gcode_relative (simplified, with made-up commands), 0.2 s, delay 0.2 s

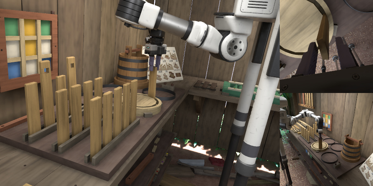R 555 -236 223, -2 -4 -100, -48 -87 4, 33. Base. Camera 277 889 430, 28 -92 -29, -94 -32 10

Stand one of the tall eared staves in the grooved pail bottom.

G91 G1 X1.6 Y2.3 Z19.6 A0.0 B0.0 C-0.8 S33.1
